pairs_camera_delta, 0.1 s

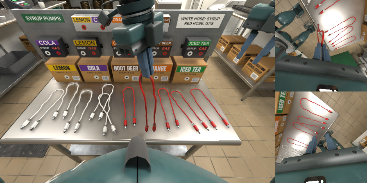R 333 -104 336, 1 70 71, 71 50 -50, 30. L 27 -53 299, 21 73 66, 65 -61 46, 5. Base. Head 0 46. Camera 521, 0 -70 -72

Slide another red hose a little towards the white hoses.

R: position x=+0 y=+0 z=+0 rotation rx=+0.0 ry=+0.0 rz=-0.1 | L: position x=+0 y=+0 z=+0 grip=+1 | base forward=+0 left=+0 turn_left=+0.0 | head pan=-0.1 tilt=-0.1
